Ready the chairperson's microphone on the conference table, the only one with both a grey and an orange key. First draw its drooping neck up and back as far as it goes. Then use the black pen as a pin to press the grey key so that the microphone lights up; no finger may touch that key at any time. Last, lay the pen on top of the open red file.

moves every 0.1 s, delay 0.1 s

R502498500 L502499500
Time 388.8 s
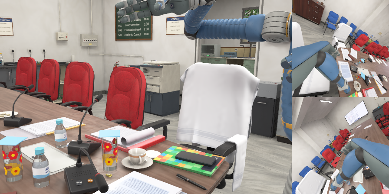C511 R493466512440536429422495563154t526483696i537667699m507668700r478668694e568478641 L588504398442549565563477574154t526517696i537333699m507332700r478331694e752431363

Ri499500500m500497500
Ri496500500m500469498r500484502
Ri493500499m501430477r500434490
Ri491500499m503414440r502406454
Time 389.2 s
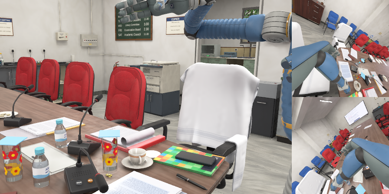C511 R493466512440537429422495563141t526483696i533666698m507633696r478644695e568478641 L588504398442549565563477574154t526517696i537333699m507332700r478331694e752431364

Rm503437432r504419417
Rm503473451r504462425
hold
Rm500498490
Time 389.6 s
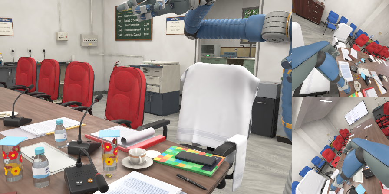C511 R493466512440537429422495563111t526482696i527667697m511570627r482564609e568478641 L588504398442549565563477574154t526517696i537333699m507332700r478331694e752431364

Rm500500493
Rr500500499
R502498500t500502501i500491502m500500498
R502504493503499501500t500510502i500482502
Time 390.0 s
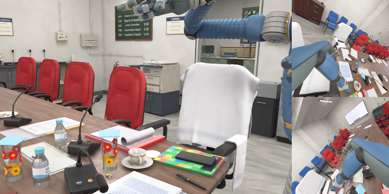C511 R493466512440537429422495563109t526483696i527665698m511570620r482564607e568478641 L588505398442549565563477574154t526517696i537333699m507332700r478331694e752431364

R500513485506497501500t500511502i500482502
R499525472511494502500t500511501i500487500
R497535461515492502500t500511500i500488500
R496543452518491503500t500510500i500488500
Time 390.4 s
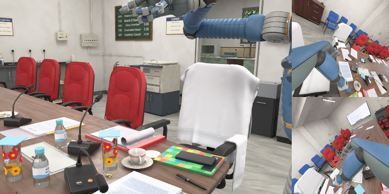C511 R493472506443542430420488559084t527497698i527644700m510570620r482564607e565477638 L588504398442549565563477574154t526517696i537333699m507332700r478331694e752431364

R496548447520490503500t500510500i500488500
R496551444521489504500t500510500i500488500
R496552444521489504500t499510500i499490500
R497552443521488503500t499510500i499495500
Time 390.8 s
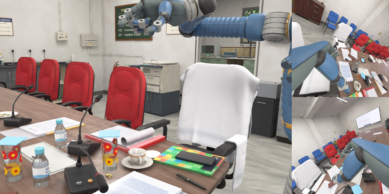C511 R491488490448555434415474545064t527510698i527628700m510570620r482564607e557475627 L588505398442549565563477574154t526517696i537333699m507332700r478331694e752431364

R497552443521489503500t500510500i500497500
R497552442521489503500t500510500e471500445
R497552442521489503500t500498500
R496553442521488503500t501505499i501491499m500500498r500500498
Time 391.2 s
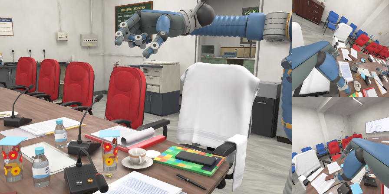C511 R489505473454567443411463528052t526520698i527626700m510570620r482564607e549474612 L588504398442549565563477574154t526517696i537333699m507332700r478331694e752431364

R496553442521488504500t500504500i500499500m501500500r499500500
R497553442522488504500t500505500m500500501r500500501
R497553441521489504500t500503500m500500501r500500501
R497552441521489504500e483506430
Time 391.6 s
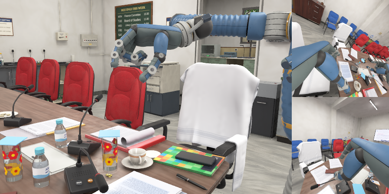C511 R488520458457577452410457511048t527523698i527624700m511570620r481564607e544474599 L588505398442549565563477574154t526517696i537333699m507332700r478331694e752431363

R497553441521489504500
R497553441521488504500
R497553441521488504500
R497553441521489504500
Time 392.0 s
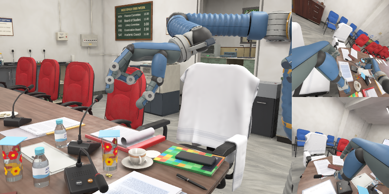C511 R486540439460586468412454487047t527525698i527624700m511570620r482564607e539475574 L588505398442549565563477574154t526517696i537333699m507332700r478331694e752431363

R497552441520489504500e500512422
R496552441519489504500
R494552442518489504500
R489554449515491504500
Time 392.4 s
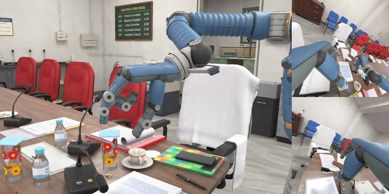C511 R484557422460590483416457467047t527525698i527624700m511570620r482564607e539477552 L588504398442549565563477574154t526517696i537333699m507332700r478331694e752431363

R484553459510493503500e512527438 L502499502
R482549473505496503500e511531454
R483542485
R488528493
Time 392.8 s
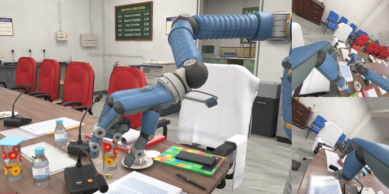C511 R478573411459591491419460458047t527525698i527624700m511570620r482564607e542484536 L588504398442549565563477574154t526517696i537333699m507332700r478331694e752431363

R494515498
hold
hold
hold
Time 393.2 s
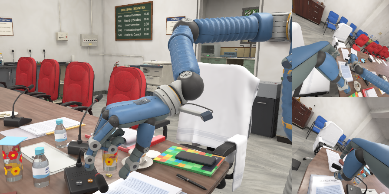C511 R477577411458590490419458458047t527525698i527624700m511570620r482564607e543486535 L588504398442549565563477574154t526517696i537333699m507332700r478331694e752431363

hold
hold
R501497501
R501496501
hold
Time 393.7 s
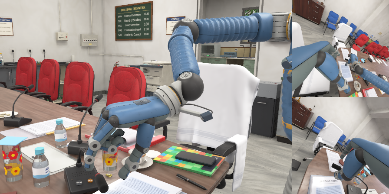C511 R477577411458590489420458458047t527525698i527624700m511570620r482564607e542487535 L588504398442549565563477574154t526517696i537333699m507332700r478331694e752431364

hold
hold
R497508501t500501500i500498499
R493518500t501506493i502490483
R489527500t502512485i503488478
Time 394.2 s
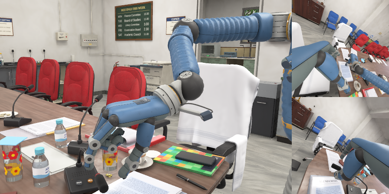C511 R476578411458590489419458458046t527525698i527623699m511570620r482564607e543487535 L588504398442549565563477574154t526517696i537333699m507332700r478331694e752431364

R487531498500500500500t502511480i503491482
R488529498t500502492i502491493e509525482
R490525498t500500496i501489499e509523484
R493516499t500510496i501488500e507520487
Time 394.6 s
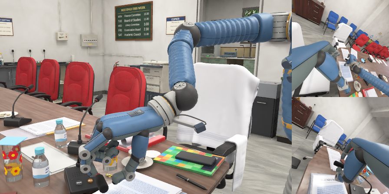C511 R472587410459591490419459458027t529536681i531608678m511570620r482564607e544492531 L588504398442549565563477574154t526517696i537333699m507332700r478331694e752431363

R497508500t501512494i501489500
Rt501510496i501495500
Rt501507499i501496500
Rt500509500i500499500
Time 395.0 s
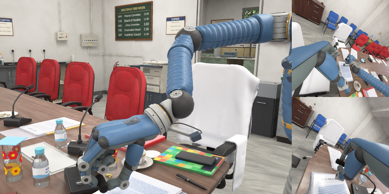C511 R470591410459590490419458458011t529546676i532597679m511570619r482564607e545495530 L588504398442549565563477574154t526517696i537333699m507332700r478331694e752431363

Rt500499499i500498499r500500499
Rt500499498i500496498m500500496r500501496
Rt501501498i501493497m500499495r500500495
Rm500499495r500500495
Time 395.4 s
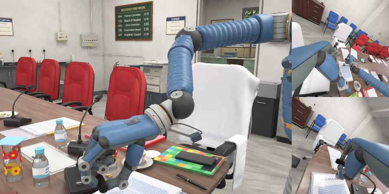C511 R470591410458590489419458458009t529548675i532595678m511570617r482565604e545495530 L588504398442549565563477574154t526517696i537333699m507332700r478331694e752431364

Rt501506499i501493498m500500495r500500495
Rm500500495r500500495
Rt500506499m500500495r500501495
Rm500500495r500501496
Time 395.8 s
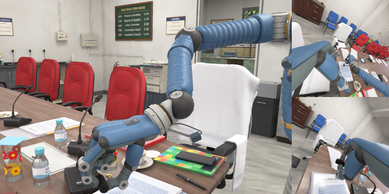C511 R470591410459590489419458458008t530549675i532594678m511570612r482565598e545495531 L588504398442549565563477574154t526517696i537333699m507332700r478331694e752431364

Rm500500495r500501496
Rm500500495r500501496
Rm500501496
Rm500501497r500502497
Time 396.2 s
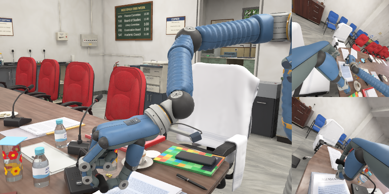C511 R470591410458590489419458458007t529549676i532594679m511569605r482566593e545495531 L588504398442549565563477574154t526517696i537333699m507332700r478331694e752431364

Rm500502498
R501497501
R500490503498500499500
R499481505496500498500
R497468509492500496500
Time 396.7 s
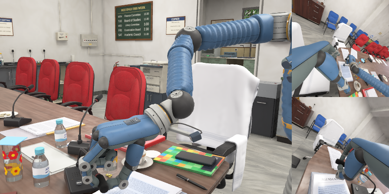C511 R470589410459590488419458459008t529549676i532594679m511572602r482568590e544494532 L588504398442549565563477574154t526517696i537333699m507332700r478331694e752431364

R496458513490500495500
R493451517487500494500
R492448521486500493500e489484540
R490447524486500493500e491486545
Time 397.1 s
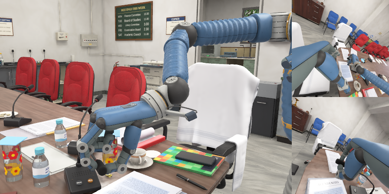C511 R469577413463590478417457464009t529549676i532594679m511572602r482568590e541488543 L588504398442549565563477574154t526517696i537333699m507332700r478331694e752431364

R489447527486500493500e493488548
R488448529486499493500
R486450531485499493500
R485452533485499493500
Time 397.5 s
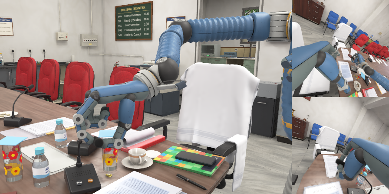C511 R465562421470588464414459470009t530549676i532594679m511572602r482568590e539484560 L588504398442549565563477574154t526517696i537333699m507332700r478331694e752431363

R485453536485500493500
R484455538485500493500
R484458539486500493500e503495545
R484463537487500493500e504497539
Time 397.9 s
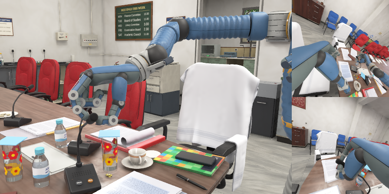C511 R461551430475584453411460476009t530548676i532594679m511572602r482568590e539481572 L588504398442549565563477574154t526517696i537333699m507332700r478331694e752431363

R486468534488500494500e505499535
R489474528490500496500e504500525
R492480521493500497500e503500516
R496486513
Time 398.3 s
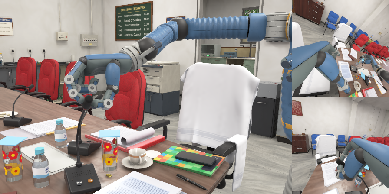C511 R456542440481579442409463481009t529548676i532594679m511572602r482568590e541480587 L588504398442549565563477574154t526517696i537333699m507332700r478331694e752431364

hold
hold
hold
hold
R502497500t501505498i501495498m500500499r500501500
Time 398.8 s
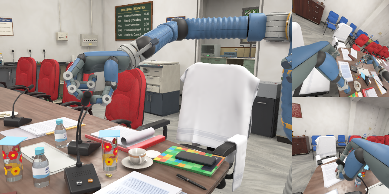C511 R455540441481578441409464481009t529548676i532594679m511572602r482568590e541480589 L588504398442549565563477574154t526517696i537333699m507332700r478331694e752431364

Rt500502499i500498499m500500499r500501500
Rt500499500i500501500m500500501r500499500
Rt500498500i500502500m500500501r500499500
Rt500497500i499504500
R502499501500500500500t500496500i499505500
Rt501490500i498514499m500499507r500498507
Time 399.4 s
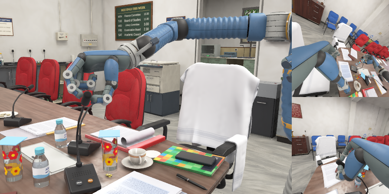C511 R456540441481578441409464481013t528545676i532597679m511572602r482568590e541480589 L588504398442549565563477574154t526517696i537333699m507332700r478331694e752431364

Rt501493501m500500509r500496510
Rt501497500i499509500m500500510r500496510
Rm500500509r500499509
R502496501t500502499m500499508r500501506
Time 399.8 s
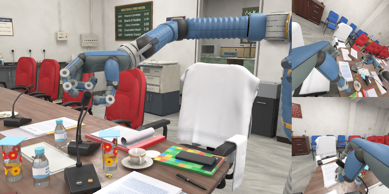C511 R455540441481578440409464481027t529538677i531609678m511571611r482564599e541480589 L588504398442549565563477574154t526517696i537333699m507332700r478331694e752431364

R504490506r500501505
R507482513
R514474524501499500500m500500501
R522472531501498499500
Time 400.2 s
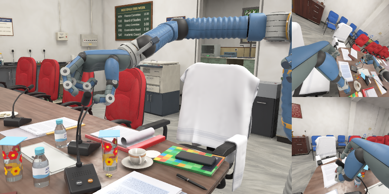C511 R456539442481578441409464481025t529540676i531610679m511570619r482565606e541479590 L588504398442549565563477574154t526517696i537333699m507332700r478331694e752431364

R536490530503495498500
R547513525505492497500
R555535518507490496500
R559546514507490496500e505508516
